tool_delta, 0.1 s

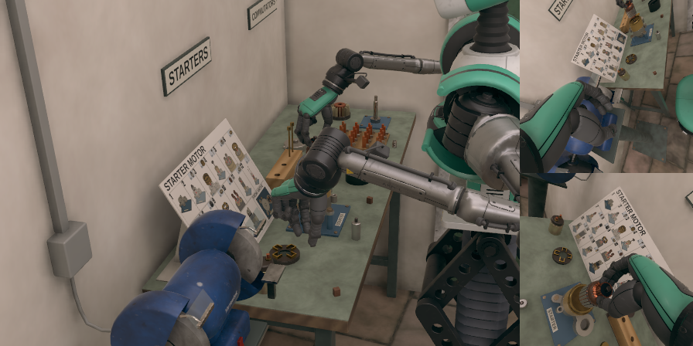R 108 711 1644, 0 100 -1, -93 0 -37, 20, tips 14 30 124, 23 65 125, 6 65 125, -10 43 56, -22 42 51. L 50 613 1021, 0 100 1, 37 1 -93, 24, tips 15 -27 124, 23 -67 125, 6 -66 125, -10 -41 66, -21 -39 60. Base. Camera 956, -2 44 90, 100 5 0

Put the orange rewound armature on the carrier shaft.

R501500515500500500485t503532487i498483494m500483493r500500500l500500500 L500500500500500500501t500500500i500500500m500500500l500500500 B500500500
